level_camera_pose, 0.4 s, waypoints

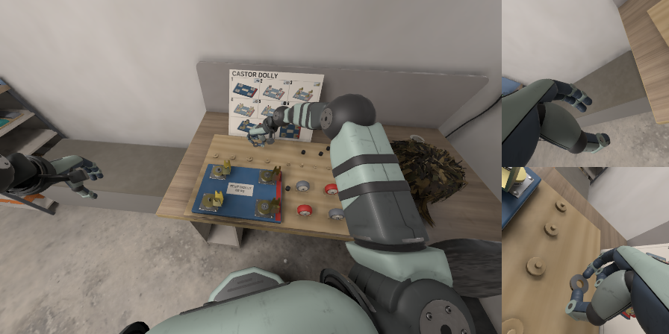R 24 533 541, 0 100 0, -86 0 51, 11, tips 15 22 91, 15 55 92, 5 37 53, -8 34 48. L -375 343 211, 0 100 0, 39 0 -92, 45, tips 12 -10 105, 19 -68 105, 5 -68 106, -8 -34 55. Base. Camera 594, 0 79 61, 100 0 0
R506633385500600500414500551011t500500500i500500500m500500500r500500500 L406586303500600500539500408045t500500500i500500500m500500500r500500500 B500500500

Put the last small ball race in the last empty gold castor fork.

R493626365500600500400500505000t501504498i501494498m500500499r500501499 Lt500501500m500499500
